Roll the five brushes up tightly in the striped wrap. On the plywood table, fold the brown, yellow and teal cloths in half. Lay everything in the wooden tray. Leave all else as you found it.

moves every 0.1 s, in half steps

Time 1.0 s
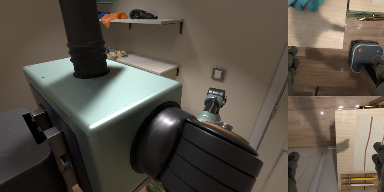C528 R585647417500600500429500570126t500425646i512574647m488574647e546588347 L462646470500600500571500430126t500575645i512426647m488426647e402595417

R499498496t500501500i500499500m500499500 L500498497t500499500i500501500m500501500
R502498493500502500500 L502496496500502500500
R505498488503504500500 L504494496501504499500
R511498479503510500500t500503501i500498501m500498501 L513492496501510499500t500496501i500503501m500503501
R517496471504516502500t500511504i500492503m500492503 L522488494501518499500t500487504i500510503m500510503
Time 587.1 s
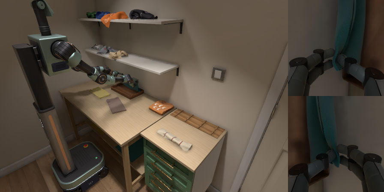C528 R472674645525557578544421544001t500491644i512509646m488510646e408612543 L433674685578557525456578456004t500511645i512490646m488490646e332611620

R495526494488500511500 L493526493490500509500t500491496
R492526491488500511500 L491524492490500509500
R487524488488500511500 L488522489489500512500
R484520485491500511500 L485520486489500512500
R483518483491500511500 L483520481491500511500
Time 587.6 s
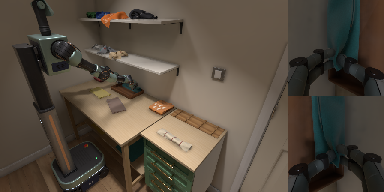C528 R470682643519567572551431551001t500491644i512509646m488510646e413606547 L431682683572567519449569449003t500511645i512491645m488490646e336605624

R483518481488500511500 L483518481491500511500
R481516482488500511500 L483518481488500511500
R481516482490500509500 L481514482488500511500
R481516482490500509500 L478516482489500512500
R480516480489500512500 L479516479489500512500
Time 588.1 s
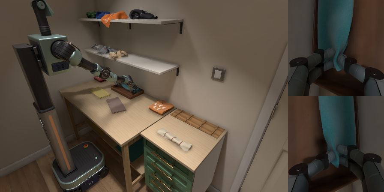C528 R466688639512575565557442557001t500491645i512509646m488510646e414604548 L426688678564576512442558442003t500511645i512491645m488490645e338602626

R479514479489500512500 L480512480490500509500
R480512478490500509500 L479512479490500509500
R481510479491500508500 L479510479491500511500e500500500
R481508482491500508500 L481506482492500509500e496508496
R487504485494500505500e505490506 L485502486494500505500e497506497
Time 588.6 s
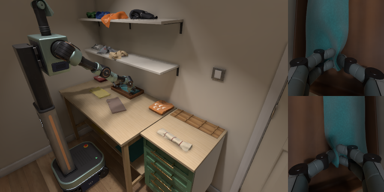C528 R462693635505581558562452562001t500491645i512508646m488510646e415602549 L423693674558581505438548438003t500511645i512491645m488490645e339601627

R491498490497500503500e503496503 L489500491497500503500e497502500
R493496493499500501500e500498500 L492498494
Re501498501
Lm500507498
hold
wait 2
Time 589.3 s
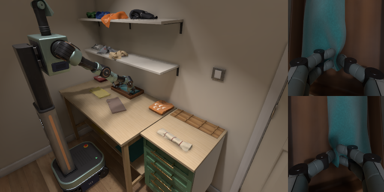C528 R461694634503583556563455563001t500491645i512508646m488510646e415602549 L421693673556583503437545437003t500511645i512491645m488490646e339601627

R497494497 L497496497
R499494499502502496500e492510497 L500496497504500499500e499506496
R501494501502504490500 L503494500509498498500
R503492503502504487500 L503492500511496498500t500490496i500506498m500508497
R503492503504504486500 L504492502513494496500t500488494i500508497m500509496
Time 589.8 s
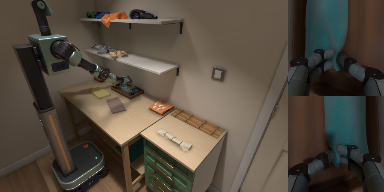C528 R462693634509582557561451561001t500491645i512508646m488510646e412606547 L422693674557582508438549439003t500510645i512491645m488490646e337604624

R504492504504504486500 L505492503514494495500t500485493i500510496m500511495
R503494503503504489500 L503492503511496498500t500487494i500509497m500510496
R500494503502502493500 L501494501507498499500t500491496i500505498m500507497
hold
R499496499 L499496499501500499500i500506498
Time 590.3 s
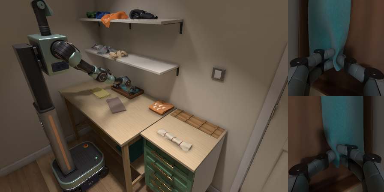C528 R463692636517579558559444559001t500491645i512508646m488510646e408609546 L424692675558580517441555441002t500510645i512491646m488490646e335608620

hold
hold
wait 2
L496494496
R498494494 L495492494
hold
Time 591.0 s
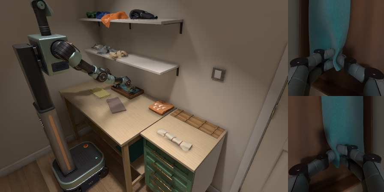C528 R463692636517579558559444559001t500491645i512508646m488510646e408609546 L423692675558579517441556441002t500510645i512491646m488490646e334610619

hold
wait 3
Rt500509496
Rt500506498i500496499m500494498 Lt500494497i500504498m500505498
R496496496t500499500i500502500m500499500 Lt500500499i500499500m500500499
R496494496499500501500t500496500i500505500m500503500 L496496496499500501500t500504501i500496501m500497501
